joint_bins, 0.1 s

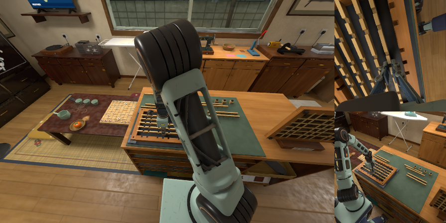R joints -46 34 -21 119 23 30 98, 399 200 48, 1 0 -100, -100 0 -1, 9. Torso joints 340. Base. Head 5 48. Camera -1 142 695, 67 6 -74, 9 -100 0

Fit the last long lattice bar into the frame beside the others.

128 128 128 128 128 128 128 36 128 128 128 128 128 128
